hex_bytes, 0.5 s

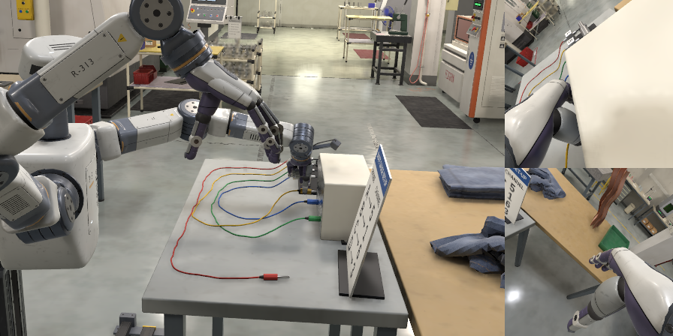R -21 250 860, 0 100 0, 99 0 11, 96, tips 15 -12 123, 21 106 124, 4 106 125, -13 107 122, -28 104 102. L 190 654 1855, 7 100 1, -1 1 -100, 9, tips 14 -33 124, 23 -56 125, 7 -58 125, -10 -43 56, -22 -42 51. Base. Camera 1562, 1 30 95, 100 -3 0

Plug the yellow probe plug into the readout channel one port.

8008008008008008000008008008008008008008008008008008008008008008008538118008088157BDFFF8008008007FD8107FE800800800800800800800800800800800800
